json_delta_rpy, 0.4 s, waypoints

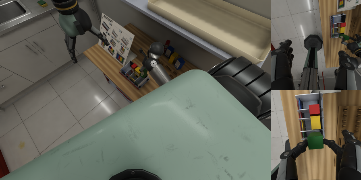R 456 -325 201, 27 3 -96, 23 -97 3, 35, tips 0 -28 144, 23 78 145, 0 25 146, -23 85 143. L 484 -39 503, 0 0 -100, 0 -100 0, 126, tips 0 76 145, 23 -74 147, 0 -74 147, -23 -74 147. Base. Head -31 66. Camera 106 -32 819, 35 -21 -91, -52 -86 0

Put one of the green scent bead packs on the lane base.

{"right": {"position": {"x": 3.5, "y": -3.2, "z": -27.4}, "rotation": {"roll": 0.3, "pitch": 0.4, "yaw": 0.0}, "grip": 0.16, "thumb": {"thumb_x": 0.0, "thumb_y": 19.4, "thumb_z": -6.8}, "index": {"index_x": 0.0, "index_y": -0.3, "index_z": 0.2}, "middle": {"middle_x": 0.0, "middle_y": -28.0, "middle_z": -10.6}, "ring": {"ring_x": 0.0, "ring_y": -0.1, "ring_z": 0.1}}, "left": {"position": {"x": -0.1, "y": 0.3, "z": 0.1}}, "base": {"forward": 0.1, "left": 0.2, "turn_left": 0.0}}
